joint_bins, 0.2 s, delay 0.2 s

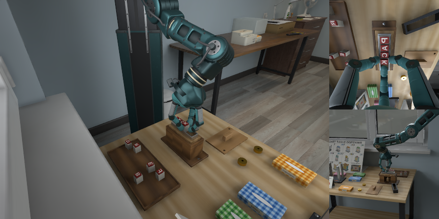R joints -41 39 38 -34 -98 -58, 459 252 107, -1 0 -100, -18 98 0, 20, tips 0 -19 153, 18 10 152, -13 8 150. Torso joints 781. Base. Camera 943 224 470, -85 -8 -53, -8 100 -2

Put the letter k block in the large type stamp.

128 128 128 128 128 128 9 128 128 128 130 129 129 128 128 128 128 128 128 128
